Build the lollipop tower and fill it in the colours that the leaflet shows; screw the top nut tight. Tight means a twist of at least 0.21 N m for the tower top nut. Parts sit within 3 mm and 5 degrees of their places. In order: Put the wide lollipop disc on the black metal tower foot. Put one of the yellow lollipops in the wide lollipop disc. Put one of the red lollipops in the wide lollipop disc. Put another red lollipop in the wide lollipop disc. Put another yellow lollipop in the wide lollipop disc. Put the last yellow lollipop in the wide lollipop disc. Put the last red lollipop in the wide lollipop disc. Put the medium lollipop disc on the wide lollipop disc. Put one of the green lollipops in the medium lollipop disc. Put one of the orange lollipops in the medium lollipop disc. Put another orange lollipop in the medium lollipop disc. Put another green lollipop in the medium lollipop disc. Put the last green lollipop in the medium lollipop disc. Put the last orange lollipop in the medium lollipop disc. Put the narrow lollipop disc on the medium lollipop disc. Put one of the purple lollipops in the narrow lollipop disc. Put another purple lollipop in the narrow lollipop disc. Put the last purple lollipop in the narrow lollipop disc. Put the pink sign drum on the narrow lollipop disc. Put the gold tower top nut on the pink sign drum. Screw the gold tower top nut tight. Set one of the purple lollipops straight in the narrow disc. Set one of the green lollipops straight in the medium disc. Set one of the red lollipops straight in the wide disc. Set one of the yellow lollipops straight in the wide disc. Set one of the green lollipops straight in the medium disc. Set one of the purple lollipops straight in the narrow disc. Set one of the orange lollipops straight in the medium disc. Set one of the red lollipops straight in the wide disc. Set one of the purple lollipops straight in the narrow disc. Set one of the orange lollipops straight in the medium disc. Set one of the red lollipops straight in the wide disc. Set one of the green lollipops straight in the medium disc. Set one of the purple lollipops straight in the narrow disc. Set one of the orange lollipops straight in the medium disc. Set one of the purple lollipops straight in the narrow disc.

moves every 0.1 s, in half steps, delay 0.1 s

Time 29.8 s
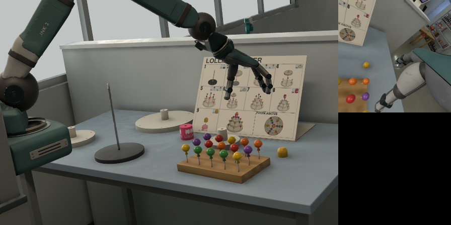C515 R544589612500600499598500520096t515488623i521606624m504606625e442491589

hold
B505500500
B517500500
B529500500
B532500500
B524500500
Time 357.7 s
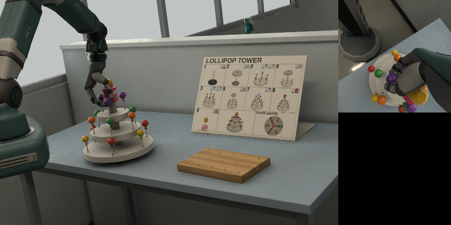C515 R434596677551578464421559518021t515529624i521565625m504564626e404496622

Rt500494500i500506500m500507500
Rt500493500i500507500
Rt500492500i500508500
Rt500497500i500503500
hold
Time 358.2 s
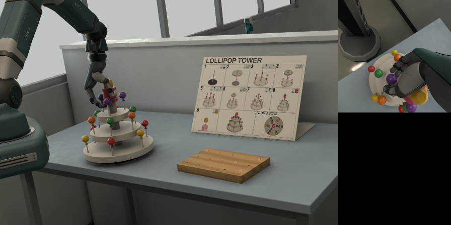C515 R434596677551578464421559518034t515522624i521572625m504571626e404496622

Ri500499500
R497492500
R493476505500498500500
R488454508500496500500
R482432511500496500500
R482422511500496500500
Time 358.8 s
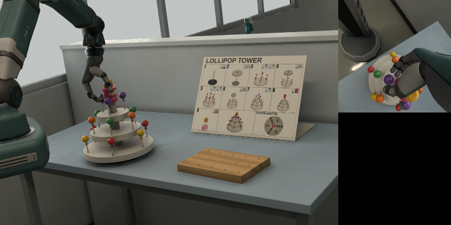C515 R432588679551578465421559516034t515522624i521571625m504571626e402494620

R489428509
R494448519500498500500
R496474539500496500500
R495496564500494500500
R493508588500492500500
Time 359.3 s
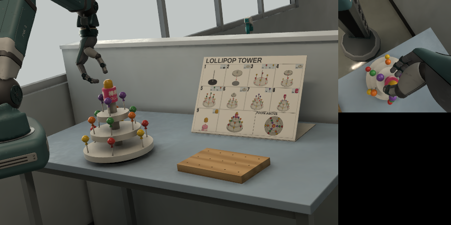C515 R430575686553578467421559514034t515522624i521571625m504571626e400493619

R491516600500492500500
R491524603500494500500
R494540584500494500500
R495560559
R495578533
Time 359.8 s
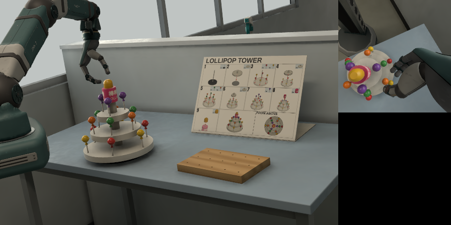C515 R428582710554578470420559508034t515522624i521571625m504571626e402516639

R500592513
R508588499
R518568492503502500500
R523552485503504500500
R526540485500506500500
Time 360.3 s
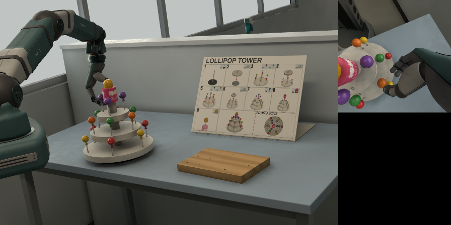C515 R430603712554578470420559510034t515522624i521571625m504571626e403526644

R525534487500504500500
R520528489500504500500
R513518490
R507510495
hold
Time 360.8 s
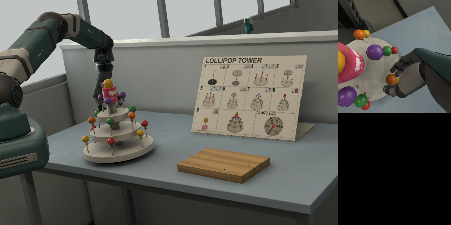C515 R435610709553578468420559512034t515522624i521571625m504571626e406528644

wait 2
Rt500505500i500495500m500494500
hold
Rt500505500i500495500m500494500
Rt500501500i500499500m500499500
Rt500502500i500499500m500499500
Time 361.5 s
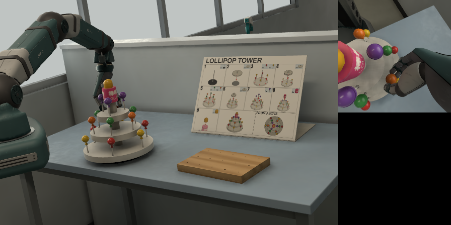C515 R435610709553578468420559512024t515527624i521566625m504565626e407528644

Rt500502500i500498500
R501498498m500498499
R503496497t500501500i500501500m500499500
R505496497500502500500t500501500i500499500
R507498495
R507500495
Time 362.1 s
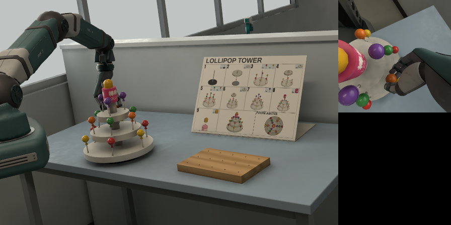C515 R436610708553578467420559513021t515528625i521566625m504564626e407527644

R504500495
R503500497
R501502498500502500500
Rt500502500i500499500
hold
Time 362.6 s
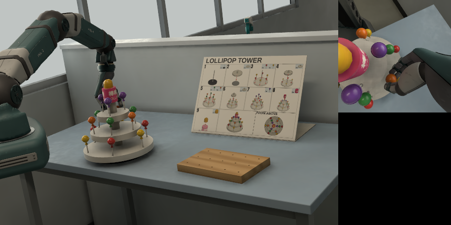C515 R437610708553578467420559514021t515528625i521565625m504564626e407527643

Ri500499500
Rt500502499
hold
Rt500494499i500506500m500507500
Rt500493499i500507499
Rt500493499i500507499
Rt500497501i500503500
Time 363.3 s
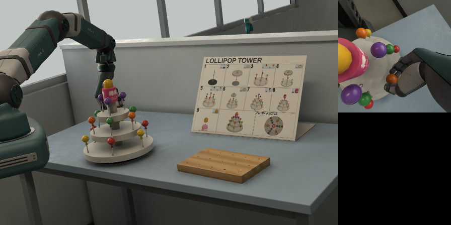C515 R437610708553578467420559514028t515525624i521569625m504569626e407527643

Rt500499501
Ri500499501
R496494502500498500500i500499500
R486482507500496500500
R475460513501494498500
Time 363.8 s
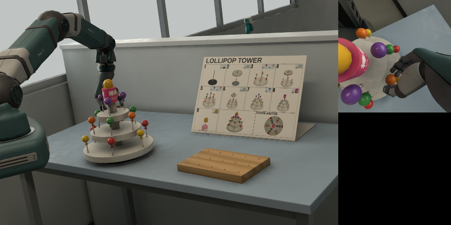C515 R437610708553578467420559513034t515522625i521571626m504571626e407527643

R465438520501494498500
R467420517500494500500
R479412509500494500500
R487420491502494501500
R484442470503490500500
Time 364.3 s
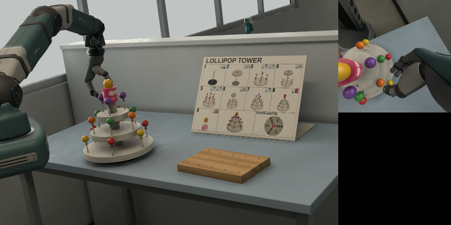C515 R430593712555579471420559509034t515522625i521571625m504571626e403522643

R472466447504484501500
R459486422509474502500
R456502401511468502500
R460518390511468502500
R479538390510472501500
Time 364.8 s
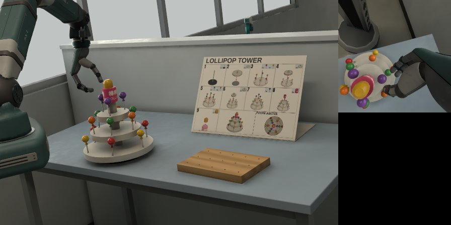C515 R421585696558580487419558498034t515522625i521571625m504571626e396497625

R499560394510476501500
R515574402508484499500
R526582412506490500500
R527580423506492500500
R523570433507494498500
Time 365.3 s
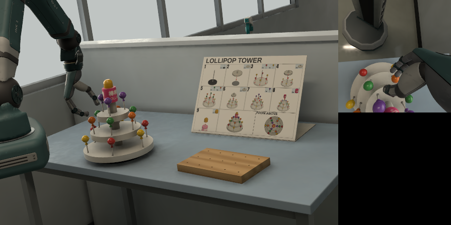C515 R421601670559580507421560488034t515522625i521571625m504571626e394485609

R520554446504496498500
R514538465503498500500
R514530483
R520532496500504500500
R526534501500506500500
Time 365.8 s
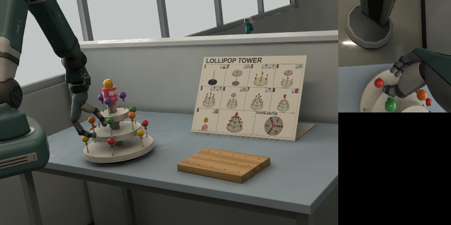C515 R426615658560579512422561488034t515522625i521571625m504571626e398486609

R527536505500508500500
R526534504500508500500
R523530504500506500500
R517520502
R507508501
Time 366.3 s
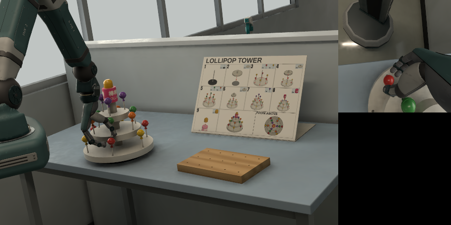C515 R433624659560579508421561492034t515522625i521571625m504571626e404492616

R500502500
hold
hold
Rt500506500i500495500m500494500
hold
Rt500506500i500495500m500494500
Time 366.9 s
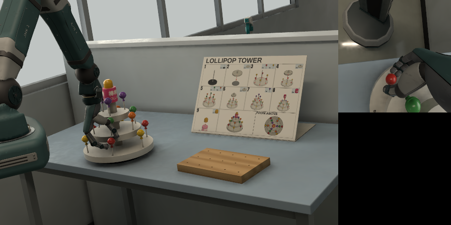C515 R434626659560579508421561493032t515523625i521570625m504570626e405492617

Rt500502499i500499499m500498499
Rt500503499i500498499m500498499
Ri500499500
R500498500
R499498502
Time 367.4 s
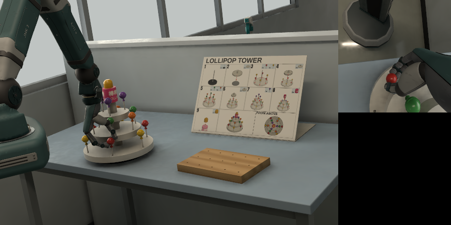C515 R434626659560579508421561493021t515529624i521566625m504564625e405492617

R496498505i500498500
R495498506500498500500
R495500506
R497500503500498500500
R499502502m500499500
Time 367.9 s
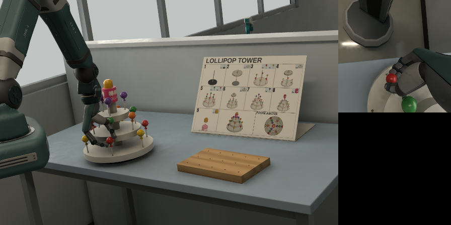C515 R433625660560579508421561492021t515529624i521565625m504564625e404492617

hold
R500502500
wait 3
Rt500501500i500499500
Rt500499500i500501500m500501500
Rt500496500i500504500m500504500
Rt500495500i500506500m500506500
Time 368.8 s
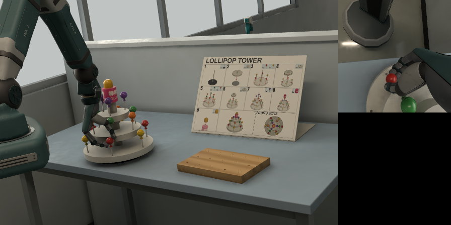C515 R433626660560579509421561491021t515528624i521565626m504563625e404493617

Rm500506500
Rm500504500
hold
R498498499t500499500m500501500
R489486498500498500500
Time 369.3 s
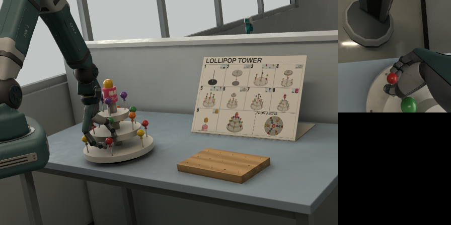C515 R433626660560579509421561491032t515524624i521571626m504570625e404493617

R477468496500494500500
R464442493500490500500
R461418493500490500500
R474400496500498500500
R495390506500508500500
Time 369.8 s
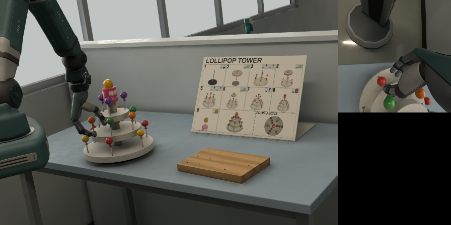C515 R425611659560579513422561487033t515523624i521571626m504571625e398485608

R519390521500526500500
R537394534502542501500
R546396542503554500500
R550394546504560501500
R553394548504562501500
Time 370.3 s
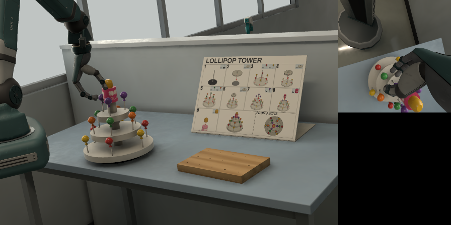C515 R432582666561579494422561514033t515523624i521571626m504571625e394480597

R556394548504562501500
R556394548504562501500
R556394545504562501500
R550406540504554501500
R544422532504546501500
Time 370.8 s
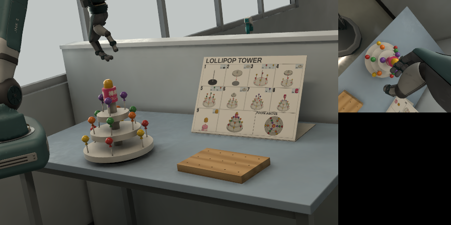C515 R445554677548581466441559556033t515523624i521571626m504571625e400483602

R533444523504534501500
R524464515503522500500
R512484508
hold
hold
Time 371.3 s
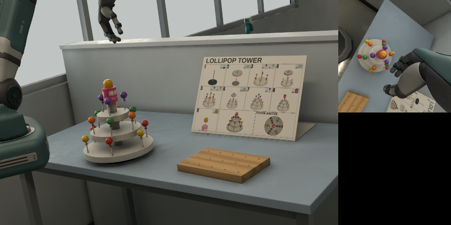C515 R451543682540582458454557568033t515523624i521571626m504571625e404486607

hold
R500484500500502500500
R499472502
R496482507500500500500
R493502515500498500500
R486532525500498500500
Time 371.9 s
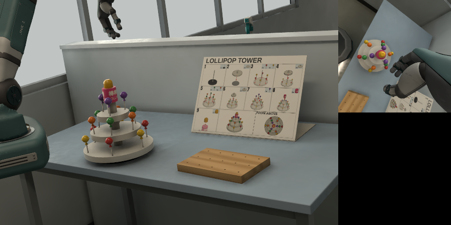C515 R451539682539582458455557569033t515523624i521571626m504571625e404487608

R478558534503498500500
R474580546503498500500
R470594553504496498500
R469606555
R470608548503498500500
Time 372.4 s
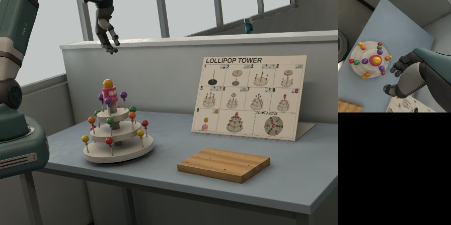C515 R445556693541582460453556569033t515523624i521571626m504571625e404491615

R480610530
R491606513
R505588497503502500500
R515566486
R518550482501504498500
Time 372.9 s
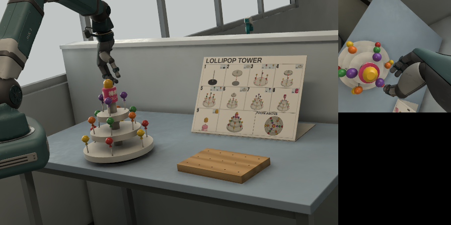C515 R441584699541583461453555569033t515523624i521571626m504571625e405498623

R518542482501506498500
R516534485
R515528486500504500500
R508516491
hold
